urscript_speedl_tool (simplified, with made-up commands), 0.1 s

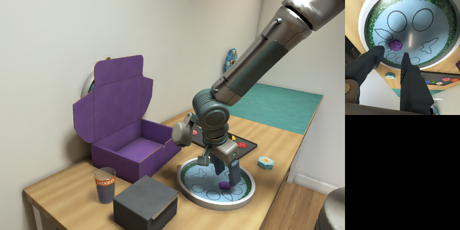R 171 417 609, 29 91 31, -59 -9 80, 44. Base. Camera 1292, 2 37 93, 100 -5 0

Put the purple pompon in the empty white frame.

speedl(in_tool([0.017, 0.000, -0.004, -0.06, 0.95, 0.12]), a=5)
rq_move(132)
set_base([0.000, 0.000, 0.00])
